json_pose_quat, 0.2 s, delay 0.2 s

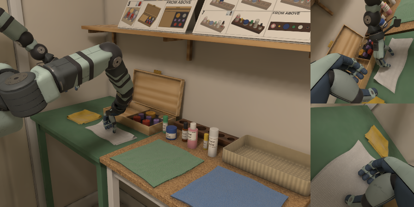R 559 -82 809, 0 0 -100, 27 96 0, 44, tips 13 11 104, 18 68 105, 3 68 105, -11 68 102. L 471 61 1001, 9 -7 -99, -75 66 -11, 31, tips 13 -17 104, 17 -61 105, 3 -61 105, -11 -61 102. Base. Camera -359 -899 1339, 81 50 -32, 53 -85 1
{"right": {"position": [0.559, -0.082, 0.809], "rotation": [0.001, 0.135, 0.991, 0.001], "gripper": 0.044, "thumb": [0.013, 0.011, 0.104], "index": [0.018, 0.068, 0.105], "middle": [0.003, 0.068, 0.105], "ring": [-0.011, 0.068, 0.102]}, "left": {"position": [0.471, 0.061, 1.001], "rotation": [0.025, -0.411, 0.910, -0.051], "gripper": 0.031, "thumb": [0.013, -0.017, 0.104], "index": [0.017, -0.061, 0.105], "middle": [0.003, -0.061, 0.105], "ring": [-0.011, -0.061, 0.102]}, "base": [0.000, 0.000, 0.000]}

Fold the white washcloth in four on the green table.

{"right": {"position": [0.558, -0.083, 0.801], "rotation": [0.002, 0.135, 0.991, 0.001], "gripper": 0.043, "thumb": [0.013, 0.013, 0.104], "index": [0.018, 0.066, 0.105], "middle": [0.003, 0.066, 0.105], "ring": [-0.011, 0.066, 0.102]}, "left": {"thumb": [0.012, -0.017, 0.104], "index": [0.017, -0.062, 0.105], "middle": [0.003, -0.060, 0.106], "ring": [-0.010, -0.061, 0.102]}}
